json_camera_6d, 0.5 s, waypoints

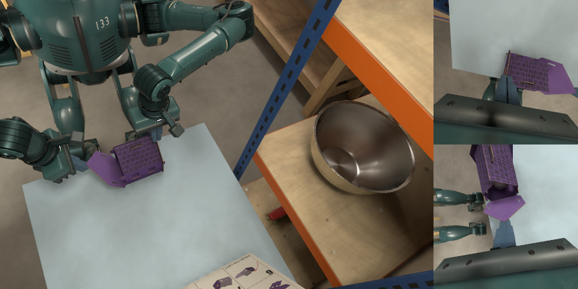R -339 55 744, 22 31 92, 46 80 -38, 0. L -162 -22 785, -14 50 85, -87 34 -35, 1. Base. Camera 824, 16 -50 -85
{"right": {"position": [-0.339, 0.055, 0.744], "rotation": [0.859, -0.511, -0.028, 0.464, 0.800, -0.380], "gripper": 0.000}, "left": {"position": [-0.162, -0.022, 0.785], "rotation": [0.468, 0.794, -0.388, -0.872, 0.343, -0.350], "gripper": 0.001}, "base": [0.000, 0.000, 0.000]}

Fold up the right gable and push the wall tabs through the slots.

{"right": {"position": [-0.298, 0.032, 0.745], "rotation": [0.859, -0.511, -0.030, 0.463, 0.801, -0.380], "gripper": 0.000}, "left": {"position": [-0.162, -0.021, 0.787], "rotation": [0.468, 0.794, -0.387, -0.871, 0.343, -0.350], "gripper": 0.001}, "base": [0.000, 0.000, 0.000]}
